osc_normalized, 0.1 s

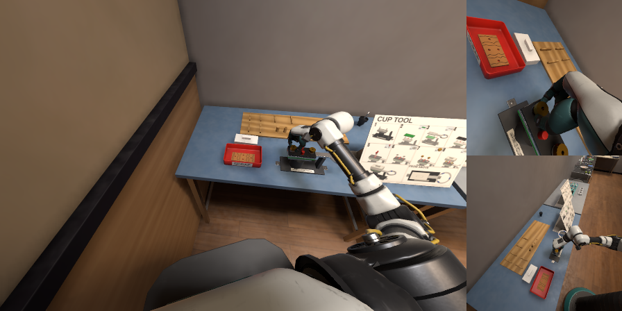R 472 -415 131, 0 0 -100, 97 24 0, 12, tips 14 28 124, 15 64 126, 6 45 63, -10 43 56, -22 42 51. Base. Head -15 50. Camera 65 -26 663, 62 -16 -77, -26 -97 0

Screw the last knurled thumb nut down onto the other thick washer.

[-0.004, -0.001, -0.006, -0.007, 0.012, -0.302, 1.00, 0.000, 0.000, 0.000, 0.000, 0.000, 0.000, 0.000, 0.000, 0.000, 0.000, 0.000, 0.000, 0.000, 0.000, 0.000, 0.000, 0.000, 0.000, 0.000, 0.000]
